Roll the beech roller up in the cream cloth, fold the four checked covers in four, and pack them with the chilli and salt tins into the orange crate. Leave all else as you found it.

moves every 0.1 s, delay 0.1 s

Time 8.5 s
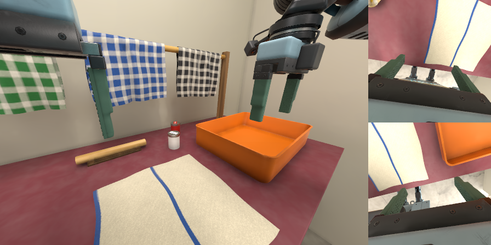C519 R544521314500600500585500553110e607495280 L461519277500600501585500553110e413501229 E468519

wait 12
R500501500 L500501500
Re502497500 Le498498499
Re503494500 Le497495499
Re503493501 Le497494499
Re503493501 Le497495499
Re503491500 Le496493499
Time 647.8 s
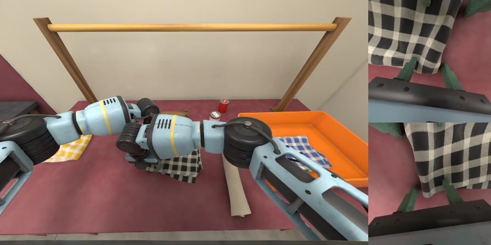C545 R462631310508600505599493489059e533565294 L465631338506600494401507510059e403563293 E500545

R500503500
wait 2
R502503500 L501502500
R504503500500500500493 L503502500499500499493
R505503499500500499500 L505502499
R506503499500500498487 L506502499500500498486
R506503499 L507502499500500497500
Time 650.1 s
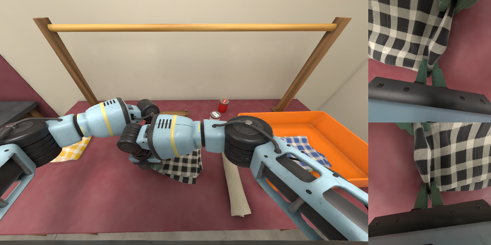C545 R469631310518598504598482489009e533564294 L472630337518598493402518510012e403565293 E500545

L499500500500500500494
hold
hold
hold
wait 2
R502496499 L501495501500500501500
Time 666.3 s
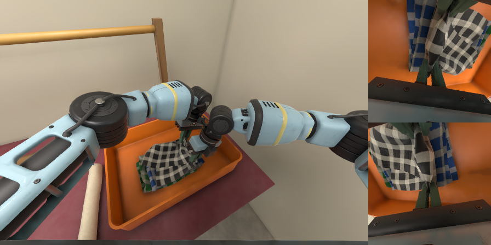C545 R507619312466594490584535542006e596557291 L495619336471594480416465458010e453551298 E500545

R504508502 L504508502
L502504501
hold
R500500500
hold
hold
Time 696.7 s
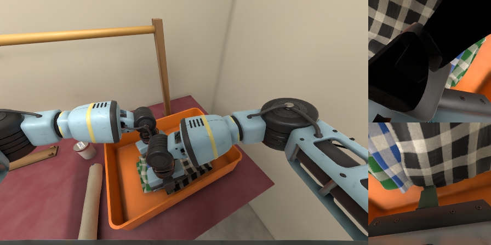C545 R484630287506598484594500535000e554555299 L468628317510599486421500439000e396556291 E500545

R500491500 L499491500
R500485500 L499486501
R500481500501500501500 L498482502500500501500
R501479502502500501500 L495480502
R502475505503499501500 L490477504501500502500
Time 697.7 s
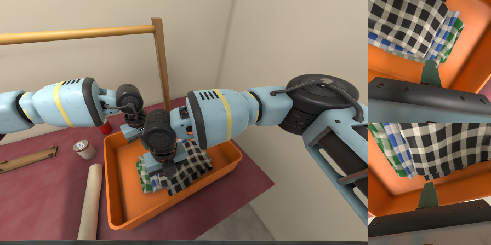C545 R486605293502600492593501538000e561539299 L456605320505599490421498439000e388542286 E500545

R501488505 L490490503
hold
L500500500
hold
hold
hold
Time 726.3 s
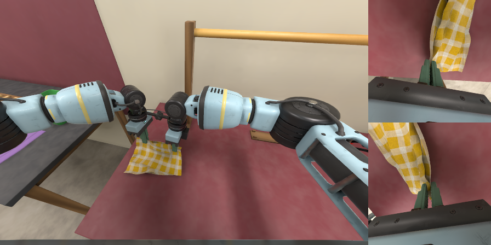C545 R488616324492599491527511596009e563554300 L453616334503599488471489405003e394548290 E500545

hold
L500500500
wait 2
R499497497 L499496498
R498493494501501500500 L498492495501500500500
R497488492 L497488493
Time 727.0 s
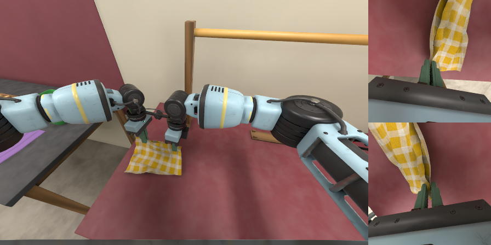C545 R488615323492599491527511596009e563553300 L452615333503599488471489405003e394548290 E500545

R497486490501500499500 L497486491502500500500
R497484489501500499500 L497484490
R497484488502500500500 L497484489501500499500
R497484487 L497484488501500499500
R497484487501500499500 L496484487502499500500
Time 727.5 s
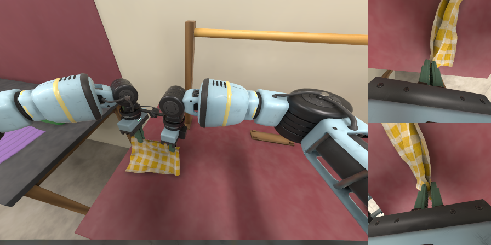C545 R486607317492600494528508596009e564548300 L451606327504600491472493404003e387543286 E500545

R496484486501500499500 L495484486
R495484485502500499500e497487500 L495483486501500499500
R496483486e499484499 L496483487501500499500
R497483487501500499500e498487499 L496482488502500499500
R497481490502500500500e498488499 L497481490
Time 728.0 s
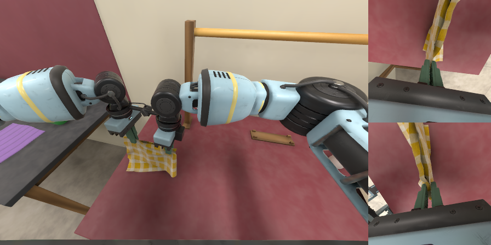C545 R484599310494600497528505596009e563542300 L449598321504600494472495404003e382540282 E500545

R498481492 L497482492501500500500
R498479495502500499500 L498479495502500500500
R499480496 L499479496502500499500
R499483497501500499500 L499483497
R499488499501500500500 L499489499501500500500
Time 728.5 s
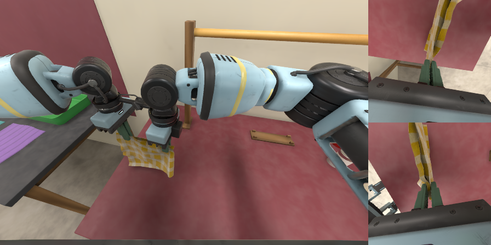C545 R483588306495600500528501596009e562536299 L447587317505600497472499404003e379535278 E500545

R500494500 L500494500
hold
hold
L500500500
hold
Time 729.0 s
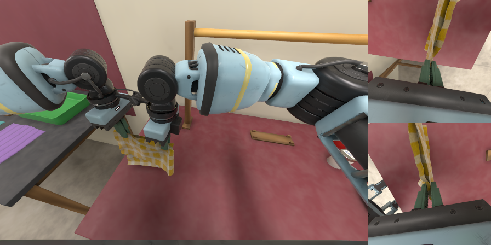C545 R483585306495600501528501596009e562534299 L447584316505600498472500404003e379534278 E500545

hold
hold
hold
hold
hold
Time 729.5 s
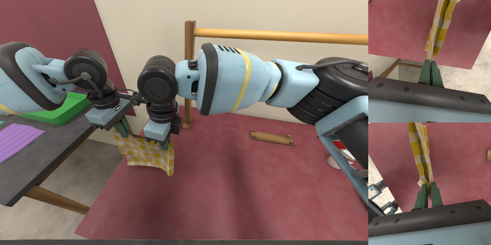C545 R483585306495600501528501596009e562534299 L447584316505600498472500404003e379534278 E500545

hold
hold
hold
hold
R501499500 L501499500
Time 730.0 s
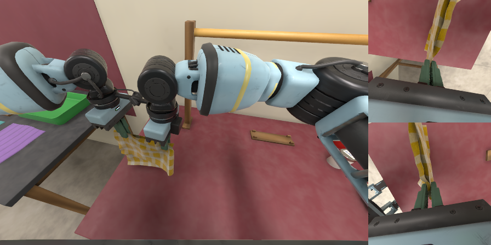C545 R483585306495600501528501596009e562534299 L447584316505600498472500404003e379534278 E500545

R507495501500499500500 L506495499500498500500
R514490502500497500500 L513490497500497500500e508490504
R522485502500495500500 L521485496500495500500
R528482502500493500500 L526481495500494500500
R531481503500493500500e529490494 L529481494500493500500
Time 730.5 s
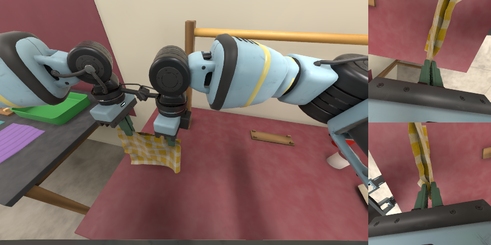C545 R491579307494600501521501598009e571532298 L455578315506600498479500402003e384529281 E500545

R531482503500493500500 L529482493500493500500
R531484502500493499500 L529484493500493500500
R531486502500493499500 L530486493500493500500
R532487502500493500500 L531487492500493500500
R532488501500493500500 L531488491500492500500
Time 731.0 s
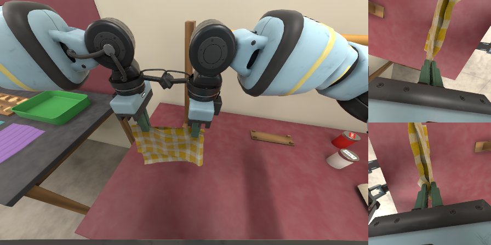C545 R509570308494600500508500600009e586530293 L472570311505600499492499400003e396523287 E500545

R532489500500493500500 L531488491500492500500
R532489500500493500500 L532489491500493499500e528483505
R532490500500493499500e526498487 L533490491500494499500e530464495
R532490501500493499500e525497486 L533491490500493500500e535445483
R533492500500493500500 L533491490500492500500e540443477
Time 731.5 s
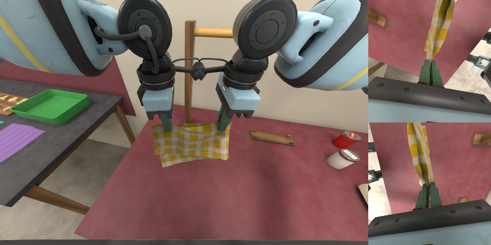C545 R526564308495600499495500600006e600529287 L489564305506600500505499400003e412506285 E500545

R532493499500493500500 L532493491500493500500e540454477
R526496499500495500500 L525495493500494500500e533469481
R517497500500496500500 L517497496500496500500e523481487
R508498500 L508498498e511491493
Le503497498
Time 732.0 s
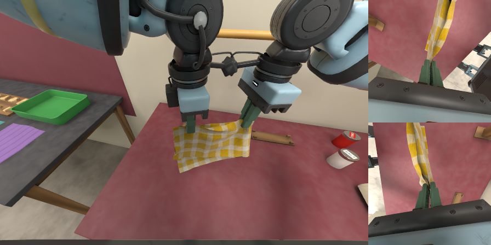C545 R538562308494600499486500599006e609531282 L501562302505600500514499401003e427492278 E500545

hold
L500500500500499500500
hold
hold
hold
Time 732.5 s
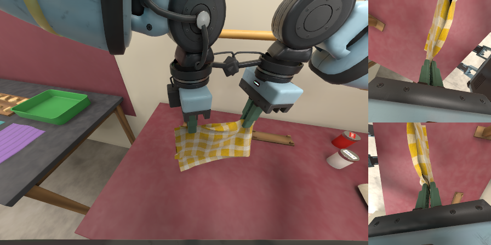C545 R538562308494600499486500599006e609531281 L501562302506600500515499401003e428491277 E500545

hold
B500498500
B499497499
B499495498
B499493498
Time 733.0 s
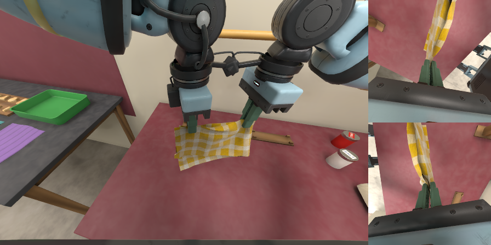C545 R538562307494600499486500599006e609531281 L501562302506600500515499401003e427491277 E500545

B499491498
B498489497
B497487496
B497485496
B497484496
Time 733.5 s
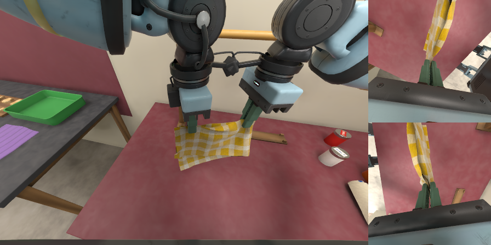C545 R538562308494600499486500599006e609531281 L501561302506600500515499401003e428491277 E500545

B497482495
B497480494
B496478494
B495477494
B495476493
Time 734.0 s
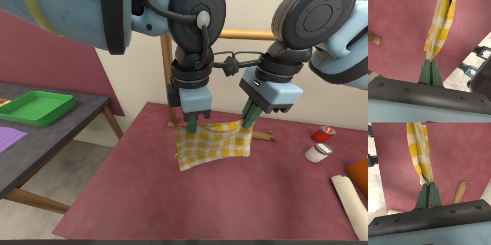C545 R538562308494600499486500599006e608531282 L501562302506600500515499401003e426491277 E500545

B495474492
B495472492
B495471492
B495470492
R500500500 B494469491
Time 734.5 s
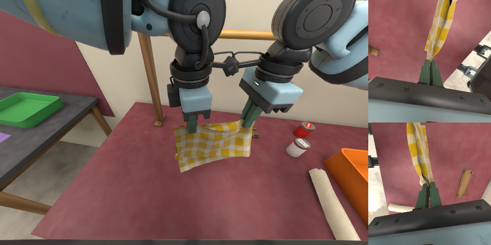C545 R538562308494600499486500599006e607531282 L501562302506600500515499401003e426491277 E500545

B494467491
B494466490
B494465490
B493464490
B493463490
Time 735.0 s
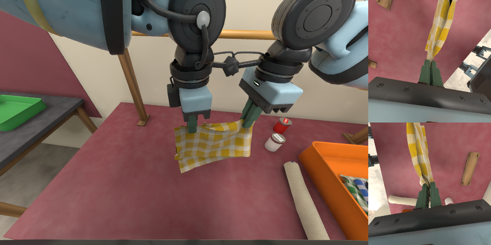C545 R538562308494600499486500599006e609531281 L501562302506600500515499401003e428491277 E500545

L500500499 B493463490
B493462489
B492461489
B492461489
B493460489
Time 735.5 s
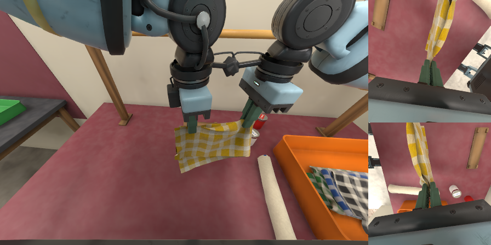C545 R538562308494600499486500599006e607531282 L501562302506600500515499401003e425491277 E500545

B493460489
B492459489
B492459488
B492459488
B492459488
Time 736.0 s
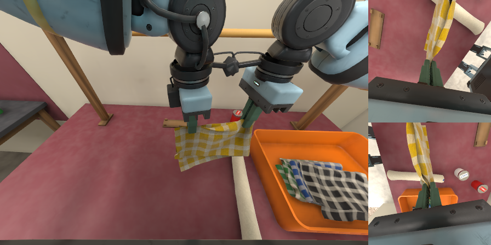C545 R538562308494600499486500599006e607531282 L501562302506600500515499401003e425491277 E500545

B492459489
B493459489
B493460489
B493460489
B492460489
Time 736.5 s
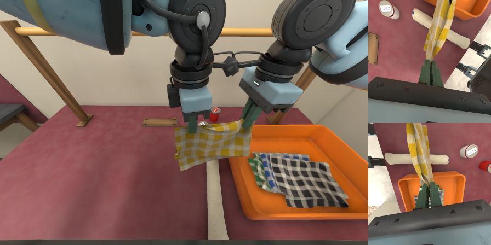C545 R538562308494600499486500599006e607531282 L501562302506600500515499401003e425491277 E500545

B492461489
B493462489
B493462489
B493462489
B493463490
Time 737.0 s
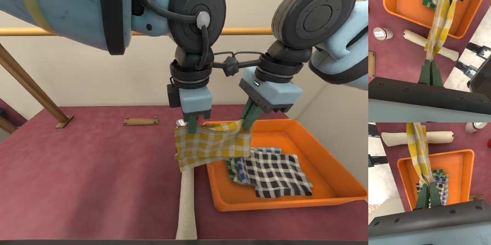C545 R538562308494600499486500599006e609531281 L501562302506600500515499401003e428491277 E500545

B493465490
B494466490
B494467491
B494468491
B494469491
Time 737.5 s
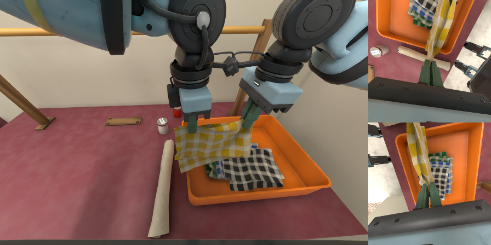C545 R538562308494600499486500599006e607531282 L501562302506600500515499401003e426491277 E500545

B494470492
B495471492
B495473492
B495475493
B496476494
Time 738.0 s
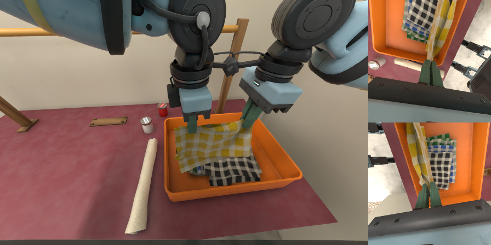C545 R538562308494600499486500599006e609531281 L501562302506600500515499401003e427491277 E500545

B496478494
B496479494
B496481494
B497483495
B498485496
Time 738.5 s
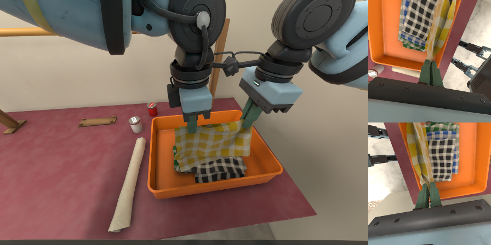C545 R538562308494600499486500599006e608531282 L501562302506600500515499401003e426491277 E500545

B498486496
B498488497
B498490497
B498492498
B499493498
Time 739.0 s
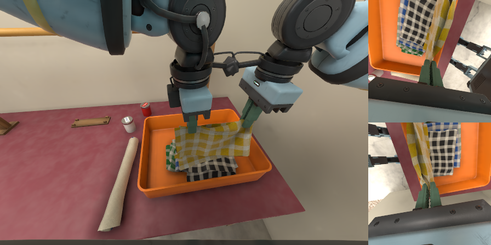C545 R538562308494600499486500599006e609531282 L501562302506600500515499401003e427491277 E500545

B499495499
hold
hold
hold
hold
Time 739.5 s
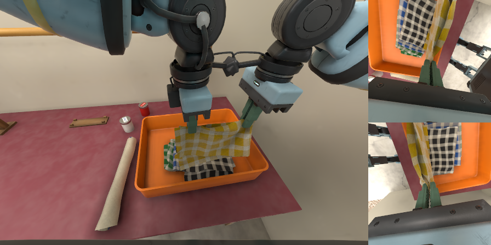C545 R538562308494600499486500599006e609531281 L501562302506600500515499401003e428491277 E500545

hold
hold
hold
hold
hold
